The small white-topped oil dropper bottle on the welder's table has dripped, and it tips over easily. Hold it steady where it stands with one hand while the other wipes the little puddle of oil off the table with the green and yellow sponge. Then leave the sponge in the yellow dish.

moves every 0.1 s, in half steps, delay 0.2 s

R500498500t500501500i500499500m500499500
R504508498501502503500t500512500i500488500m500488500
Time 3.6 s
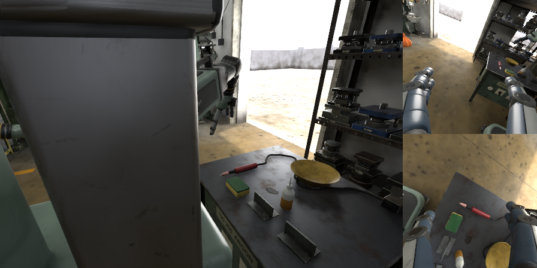C522 R519564439493592537558473577126t500425646i512574647m488574647e510514397 L346570438577527558563474427126t500575645i512426647m488426647e314551383

R512522491503506506500 L500498500
R527546486507512516500t500511499i500489499m500489499
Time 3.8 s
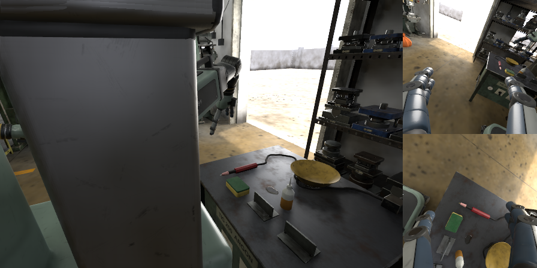C522 R519564439493592537558473577126t500426646i512573647m488573647e510514397 L346570438577527558563474427126t500575645i512426647m488426647e314551383

R546572480512518523500t500507499i500490499m500490499
R559592474513522529500t500506500i500491500m500491500
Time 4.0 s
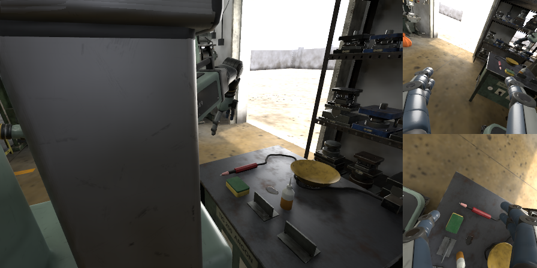C522 R520566439491592539560474576109t500436646i512562647m488562647e511515396 L346570438577527558563474427126t500575645i512426647m488426647e314551383

R563604467515524530500t500506500i500495500m500495500
R559606458515524530500t500506500i500497500m500497500
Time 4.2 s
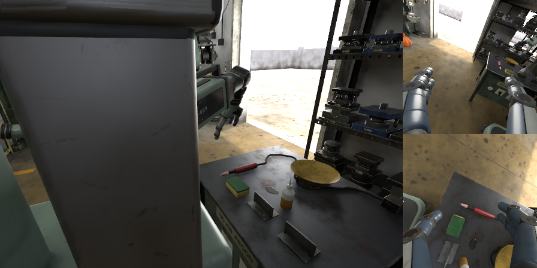C522 R523571437488590541564476572102t500439645i512559647m488559647e515521393 L346570438577527558563474427126t500575645i512426647m488426647e314551383

R551608451515524530500t500502501i500493500m500493500
R545608443513524529500t500501500i500498500m500498500
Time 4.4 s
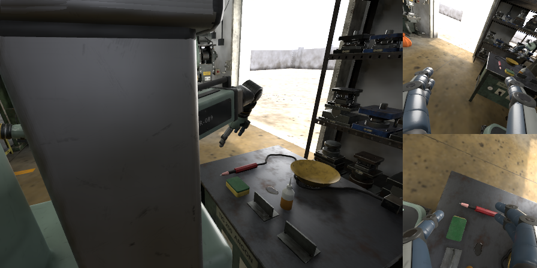C522 R530582434481586548573480565093t500444646i512554647m488554647e522529389 L346570438577527558563474427126t500575645i512426647m488426647e314551383

R534608437513524529500t500502500i500497500m500497500
R524606431513524529500t500502499i500502500m500502500
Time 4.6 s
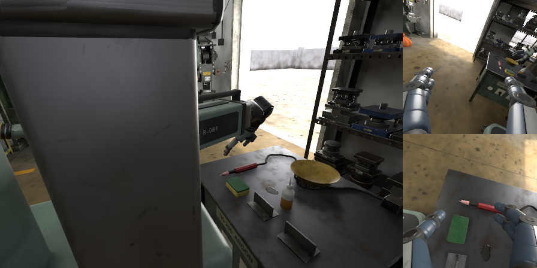C522 R534592430477581553579484559088t500445646i512551647m488551647e528539383 L346570438577527558563474427126t500575645i512426647m488426647e314551383

R514604427515524530500
R506586434513520526500
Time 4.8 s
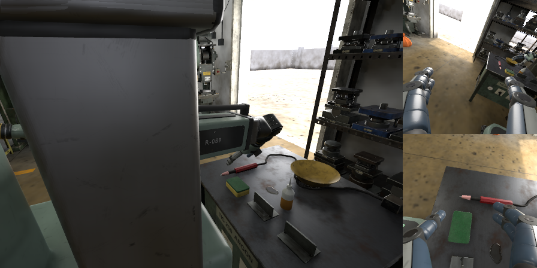C522 R537602424474577558585489552086t500446646i512550647m488550647e532548377 L346570438577527558563474427126t500575645i512426647m488426647e314551383

R501564447510516519500
R497538466505510512500
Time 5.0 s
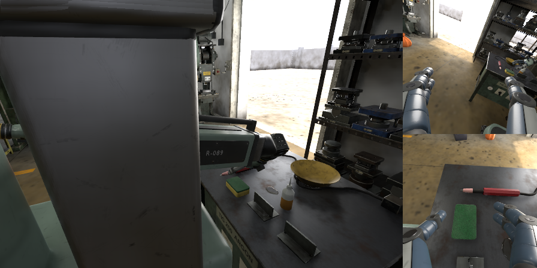C522 R539611418472571564589495545087t500447645i512551647m488551647e534558369 L346570438577527558563474427126t500575645i512426647m488426647e314551383

hold
hold
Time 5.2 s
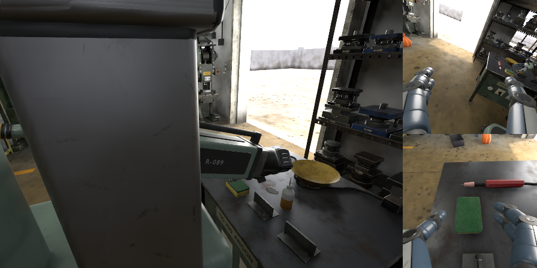C522 R538616414471568568591499541087t500447645i512551647m488551647e535565363 L346570438577527558563474427126t500575645i512426647m488426647e314551383

hold
hold
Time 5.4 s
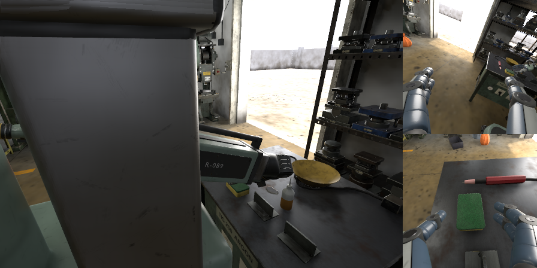C522 R538618412471567568592500540087t500447645i512552647m488552647e535567361 L346570438577527558563474427126t500575645i512426647m488426647e314551383

R500498500500500500500
R499502502t500502500i500499500m500499500
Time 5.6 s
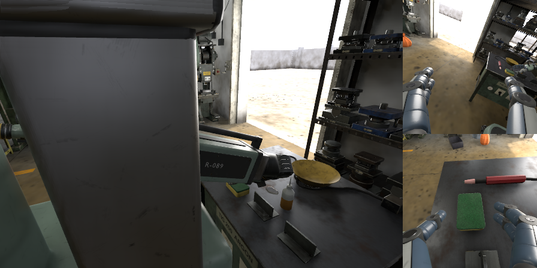C522 R538618412471567568592500540087t500447645i512552647m488552647e535568361 L346570438577527558563474427126t500575645i512426647m488426647e314551383

R495514509t500505500i500496500m500496500
R491528516t500501500i500499500m500499500
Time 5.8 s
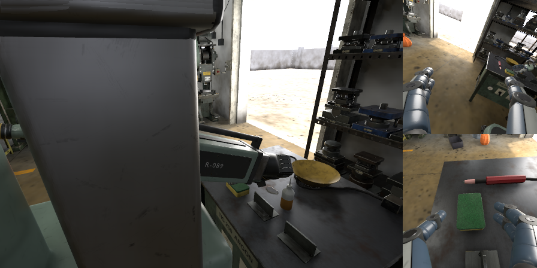C522 R538618412471567568592500540087t500447645i512552647m488552647e535567361 L346570438577527558563474427126t500575645i512426647m488426647e314551383

R491542520t500504500i500497500m500497500
R492548518t500499500i500499500m500499500
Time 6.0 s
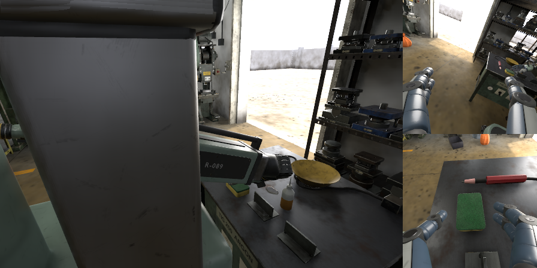C522 R538619413470567568592500540083t500450645i512550647m488550647e535568361 L346570438577527558563474427126t500575645i512426647m488426647e314551383

R494546515t500502500i500497500m500497500
R494538510t500504500i500494500m500494500
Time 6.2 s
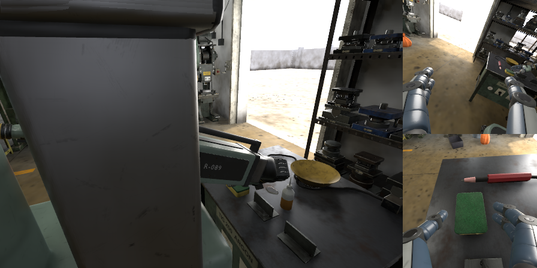C522 R537623415470567568592500540081t500451645i512549647m488549647e535571363 L346570438577527558563474427126t500575645i512426647m488426647e314551383

R496524507t500511500i500488500m500488500
R497510505500500500500t500510500i500488500m500488500
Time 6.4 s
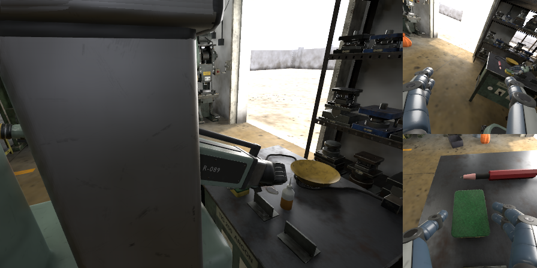C522 R537627416470567568592500540080t500451645i512548647m488548647e535575364 L346570438577527558563474427126t500575645i512426647m488426647e314551383

Rt500508500i500488500m500488500
Rt500509500i500495500m500495500
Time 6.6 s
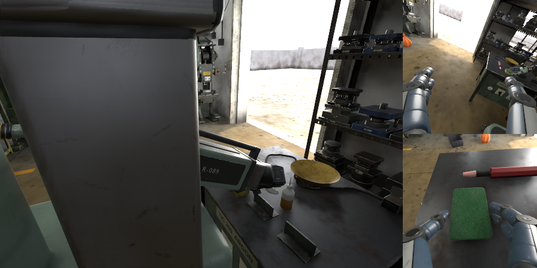C522 R536629417470567568592500540067t500457645i512541647m488541647e534577365 L346570438577527558563474427126t500575645i512426647m488426647e314551383

Rt500504500i500495500m500495500
Rt500505500i500496500m500495500
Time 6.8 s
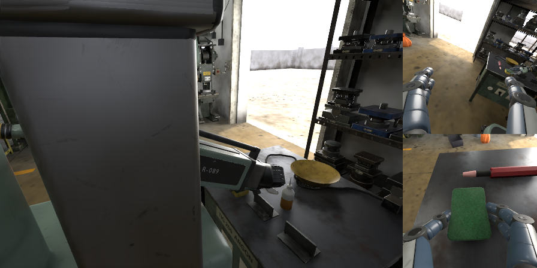C522 R536630417470567568592500540058t500460645i512535647m488536647e534577365 L346570438577527558563474427126t500575645i512426647m488426647e314551383

Rt500505500
hold
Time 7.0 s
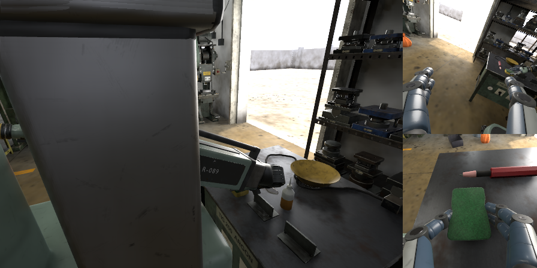C522 R536630417470567568592500540055t500462646i512535647m488535647e534577365 L346570438577527558563474427126t500575645i512426647m488426647e314551383

Rt500502500i500498500m500498500
Rt500505499i500495499m500495499
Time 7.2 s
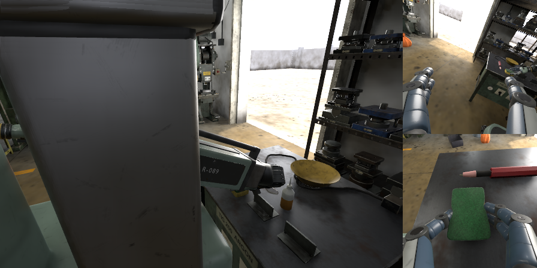C522 R536630417470567568592500540053t500464646i512533647m488534647e534577365 L346570438577527558563474427126t500575645i512426647m488426647e314551383

Rt500509498i500493498m500492498
Rt500510498i500492498
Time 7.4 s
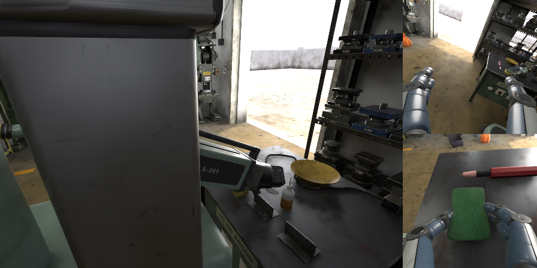C522 R536629417470567568592500540053t500464646i512533647m488534647e534577365 L346570438577527558563474427126t500575645i512426647m488426647e314551383

Rt500509498i500493499m500492499
Rt500508498i500493499m500493499
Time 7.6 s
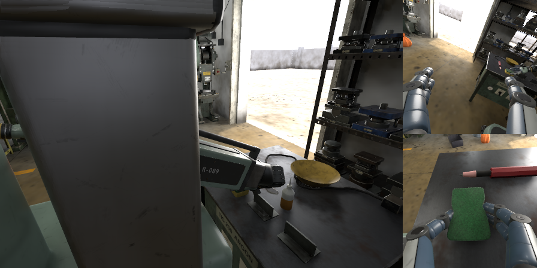C522 R536630417470567568592500540048t500466645i512531646m488532646e534577365 L346570438577527558563474427126t500575645i512426647m488426647e314551383

Rt500508499
R500492500t500505500i500496500 L504498500t500491500i500510500m500510500
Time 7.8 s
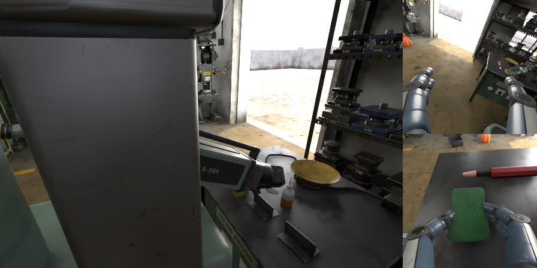C522 R536630417470567568592500540045t500468645i512529646m488531646e534577365 L346570438577527558563474427126t500575645i512426647m488426647e314551383

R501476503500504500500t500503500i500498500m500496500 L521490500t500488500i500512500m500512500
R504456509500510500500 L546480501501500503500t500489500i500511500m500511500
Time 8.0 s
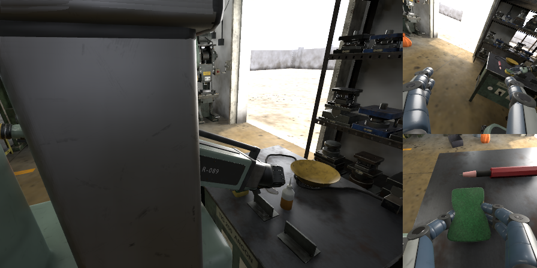C522 R536629417470567568592500540043t500469645i512528646m488530646e534577365 L346570438577527558563474427126t500575645i512426647m488426647e314551383

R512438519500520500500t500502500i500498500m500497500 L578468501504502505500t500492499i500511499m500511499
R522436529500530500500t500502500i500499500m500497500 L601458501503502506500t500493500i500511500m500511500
